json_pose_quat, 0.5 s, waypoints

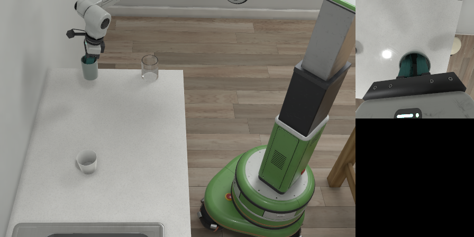R 629 539 1099, 15 24 -96, 85 -53 0, 16. Camera -488 1262 2265, 43 -50 -75, -72 -69 4
{"arm": {"position": [0.629, 0.539, 1.099], "rotation": [0.068, -0.865, -0.482, -0.123], "gripper": 0.016}}

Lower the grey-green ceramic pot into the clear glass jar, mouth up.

{"arm": {"position": [0.597, 0.421, 1.103], "rotation": [0.062, -0.880, -0.455, -0.124], "gripper": 0.022}}
